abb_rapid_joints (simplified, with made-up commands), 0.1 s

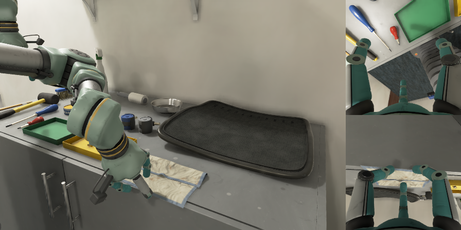R joints 77 -5 109 130 89 129 -59, 361 -442 29, 48 1 -87, 37 90 22, 46, tips 0 -31 147, 27 16 147, -27 16 147. L joints 109 39 -101 109 -109 104 -55, 465 176 216, 0 0 -100, 0 -100 0, 142, tips 0 82 147, 71 -41 147, -71 -41 147. Torso joints 467. Camera -29 -756 383, 82 47 -34, 50 -87 0
T_ROB_R: MoveAbsJ [76.9,-4.7,109.1,130.5,89.1,129.1,-58.8], v10, fine, tool0;
T_ROB_R: g_MoveTo 46.0;
T_ROB_R: Set_thumb [0.0,-31.0,146.8];
T_ROB_R: Set_index [27.0,15.6,146.5];
T_ROB_R: Set_middle [-26.6,15.6,146.8];
T_ROB_L: MoveAbsJ [108.9,38.8,-101.2,108.7,-108.6,104.2,-54.7], v10, fine, tool0;
T_ROB_L: g_MoveTo 142.1;
T_ROB_L: Set_thumb [0.0,82.0,146.6];
T_ROB_L: Set_index [71.1,-41.0,146.5];
T_ROB_L: Set_middle [-71.1,-41.0,146.5];
Set_torso [466.8];

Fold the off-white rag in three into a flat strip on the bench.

T_ROB_R: MoveAbsJ [73.7,-0.3,120.1,129.0,97.0,137.7,-67.5], v500, fine, tool0;
T_ROB_R: g_MoveTo 46.1;
T_ROB_R: Set_thumb [0.0,-31.2,146.8];
T_ROB_R: Set_index [27.1,15.3,147.1];
T_ROB_R: Set_middle [-27.3,15.9,147.4];
T_ROB_L: MoveAbsJ [108.9,38.8,-101.2,108.7,-108.7,104.1,-54.7], v10, fine, tool0;
